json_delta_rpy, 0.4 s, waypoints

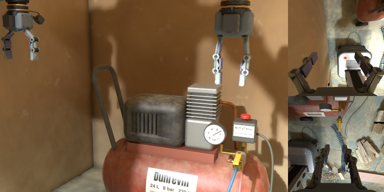R 439 -448 580, 0 1 -100, 7 -100 -1, 40. L 423 216 596, 0 0 -100, 0 -100 0, 106. Camera -292 -618 677, 86 47 -19, 48 -88 0

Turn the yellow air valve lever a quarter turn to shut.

{"right": {"position": {"x": 37.9, "y": -12.8, "z": -7.3}, "rotation": {"roll": -0.7, "pitch": -0.4, "yaw": 0.9}}, "left": {"position": {"x": -0.8, "y": -0.1, "z": -0.4}, "rotation": {"roll": -0.1, "pitch": 0.0, "yaw": 0.0}}}
